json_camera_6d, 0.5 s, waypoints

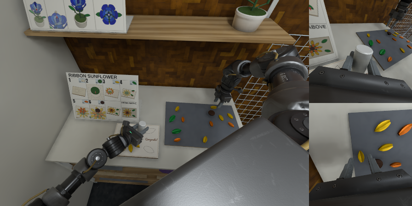R 418 2 918, 0 62 78, 11 78 -62, 41. L -60 130 757, 56 -29 77, 79 48 -39, 36. Base. Head -29 51. Camera 775, 0 -62 -78
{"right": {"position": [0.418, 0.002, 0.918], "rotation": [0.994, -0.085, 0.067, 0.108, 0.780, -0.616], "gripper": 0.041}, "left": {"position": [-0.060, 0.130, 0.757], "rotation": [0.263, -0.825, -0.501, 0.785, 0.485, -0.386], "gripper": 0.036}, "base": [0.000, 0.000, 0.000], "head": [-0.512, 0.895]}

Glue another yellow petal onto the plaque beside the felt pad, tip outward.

{"right": {"position": [0.418, 0.020, 0.941], "rotation": [0.997, -0.057, 0.044, 0.072, 0.783, -0.617], "gripper": 0.041}, "left": {"position": [-0.060, 0.138, 0.768], "rotation": [0.263, -0.824, -0.501, 0.785, 0.485, -0.386], "gripper": 0.027}, "base": [0.000, 0.000, 0.000], "head": [-0.509, 0.895]}
